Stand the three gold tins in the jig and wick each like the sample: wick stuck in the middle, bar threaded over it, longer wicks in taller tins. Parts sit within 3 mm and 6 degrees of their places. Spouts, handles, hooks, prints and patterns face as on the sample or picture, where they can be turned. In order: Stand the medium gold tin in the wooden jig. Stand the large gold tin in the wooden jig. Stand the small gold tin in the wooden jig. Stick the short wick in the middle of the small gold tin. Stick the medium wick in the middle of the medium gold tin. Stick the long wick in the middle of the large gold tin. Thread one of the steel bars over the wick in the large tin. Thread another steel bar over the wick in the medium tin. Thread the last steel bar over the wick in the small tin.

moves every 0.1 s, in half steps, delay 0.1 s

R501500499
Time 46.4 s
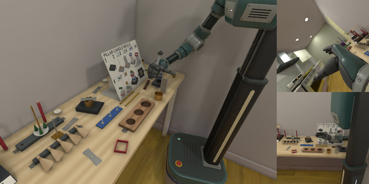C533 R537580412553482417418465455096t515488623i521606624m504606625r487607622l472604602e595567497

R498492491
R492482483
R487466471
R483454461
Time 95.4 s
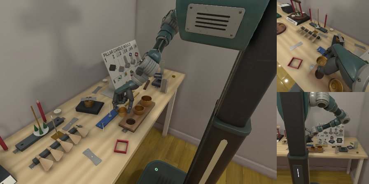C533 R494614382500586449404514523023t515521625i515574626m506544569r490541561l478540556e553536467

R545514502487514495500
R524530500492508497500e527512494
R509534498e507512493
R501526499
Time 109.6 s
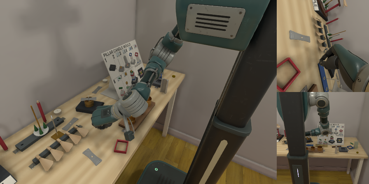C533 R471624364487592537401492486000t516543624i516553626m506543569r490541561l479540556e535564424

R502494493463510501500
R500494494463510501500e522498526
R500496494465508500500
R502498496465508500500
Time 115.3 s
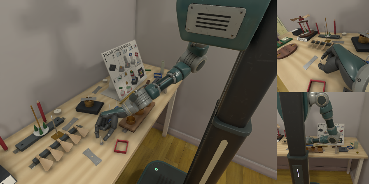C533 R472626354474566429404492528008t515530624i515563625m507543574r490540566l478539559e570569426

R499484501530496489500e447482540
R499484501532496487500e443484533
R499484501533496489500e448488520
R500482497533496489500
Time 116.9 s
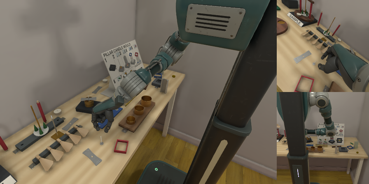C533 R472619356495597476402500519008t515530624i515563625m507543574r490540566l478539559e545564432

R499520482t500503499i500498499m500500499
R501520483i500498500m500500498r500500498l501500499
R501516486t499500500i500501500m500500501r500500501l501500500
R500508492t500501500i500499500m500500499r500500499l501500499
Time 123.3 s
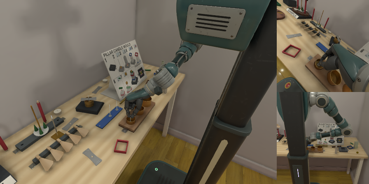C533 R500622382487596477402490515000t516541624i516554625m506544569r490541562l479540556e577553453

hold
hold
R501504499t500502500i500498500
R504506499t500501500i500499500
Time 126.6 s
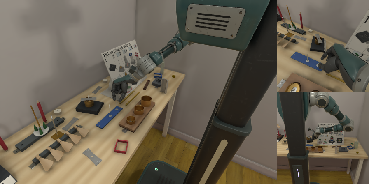C533 R482618406483593466411500545006t515532625i516562626m507543574r490540566l479539559e573545461

R498508491
hold
R500500497
hold
Rt500504500i500496500
Rt500506500i501494500
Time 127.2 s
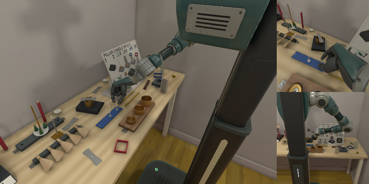C533 R481620404483593466411500545006t515532625i516562626m507543574r490540566l479539559e572547459

Rt500506500i501493500
Rt500506500i501493500
Rt500506499i501494499
Rt500502499i500497499
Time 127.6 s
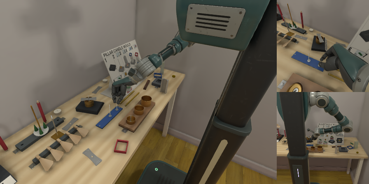C533 R481620404483593466411500545000t515538625i516555626m507543574r490540566l479539559e572547459

Rt500504498i500495498m500500498r500500499l500500499
Rm500500497r500500498l500500498
Rr500500497l500500497
R501498499m500500497
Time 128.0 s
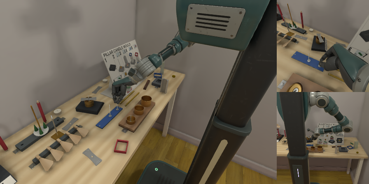C533 R481620404483593466411500545000t515540624i517552625m507543573r490540565l479539559e572547459

R501486499t501504499r500501498e495490510
R500476497
R500472497
R502478496
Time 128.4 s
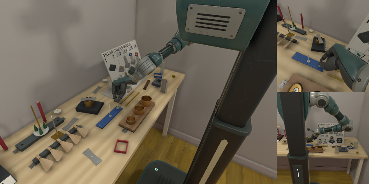C533 R481617405483593466411500545000t515540624i517552625m507543570r490541562l479539556e571546460

hold
R500496497
hold
hold
R516496496
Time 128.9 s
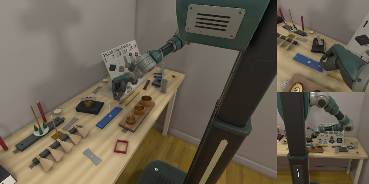C533 R481614404483593466411500545000t515540624i517552625m507543570r490541562l479539556e571545461

R536492492500502503500
R557486485500504503500
R573482482498506504500
R584480482500508506500e566478501
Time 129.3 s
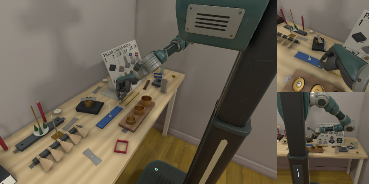C533 R490612403481592466411499547000t515540624i517552625m507543570r490541562l479539556e581543461

R589482481500508506500
R577490481501506504500
R562502484500504503500
R534524490
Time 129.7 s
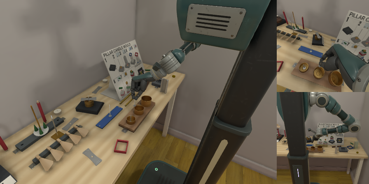C533 R507609399476592468414496551000t515540624i517552625m507543570r490541562l479539556e593539460

R512540495
R499540499
R499528499
R500516497
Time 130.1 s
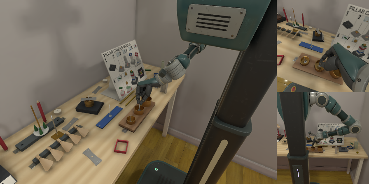C533 R510616399476591467414496551000t515540624i517552625m507543570r490541562l479539556e594542458

hold
hold
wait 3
R499498501
hold
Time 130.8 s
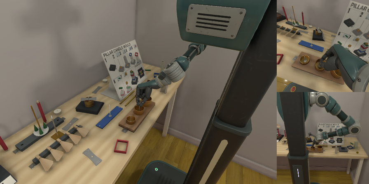C533 R510617399476591467414496551000t515540624i517552625m507543570r490541562l479539556e594542457

R499500499
hold
hold
R501504499
R501508499e494498503
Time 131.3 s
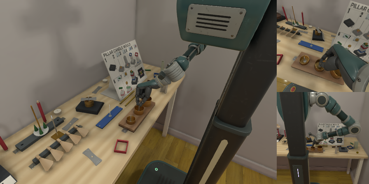C533 R509617399476591467414496551000t515540624i517552625m507543570r490541562l479539556e594542457

R500508497
R499506499
R500506497
R500506497
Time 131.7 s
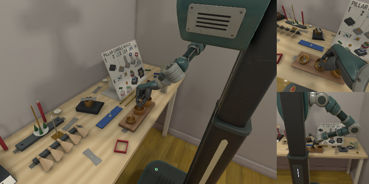C533 R510619399476591467414496551000t515540624i517552625m507543570r490541562l479539556e593542457

hold
hold
hold
R500494500
R499488501
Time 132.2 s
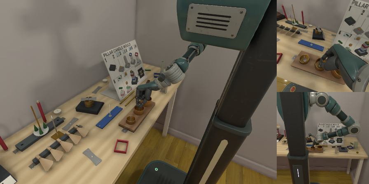C533 R510620399476591467414496551000t515540624i517552625m507543570r490541562l479539556e593543457

R497490500
hold
hold
hold
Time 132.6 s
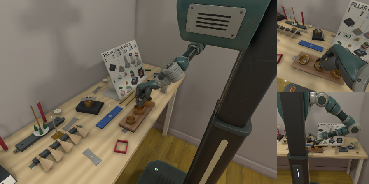C533 R509618399476591467414496551000t515540624i517552625m507543570r490541562l479539556e593542458

hold
hold
R500504497t501502500i501498500
R502506496t500501500i500499500
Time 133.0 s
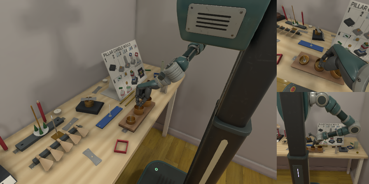C533 R509618399476591467414496551000t515540624i517552625m507543570r490541562l479539556e593542458

R502502496t500499500i500500499
R500496497t500498499i500501499
Rt500498500i500503500
Rt500497500
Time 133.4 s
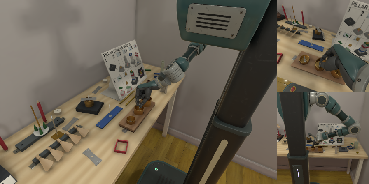C533 R510619399476591467414496551000t515538624i516553625m507543570r490541562l479539556e593542457

Rt500495500i499507500m500500501r500500501l500500501
Rm500500503r500500502l500500502
Rt500497500m500500502
R500496500m500500502r500500502l500500502
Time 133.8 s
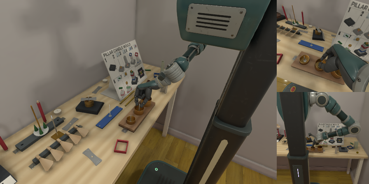C533 R510618399476591467414496551002t515534624i516559625m507543571r490541563l479539557e593542457

R497482500m500500502r500500502
R489466500t500497500i499503500
R458464495497504500500
R424472494493506501500
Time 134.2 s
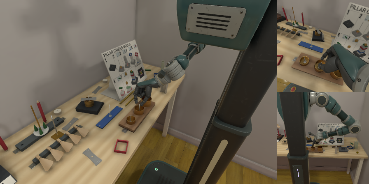C533 R508614399476591467414496552006t515531624i515562625m507543574r490541566l478539559e591542458

R403480492492504500500e435530497
R400488492492504500500e427530497
R408492492493504501500e434526493
R425494493494504503500e447520489
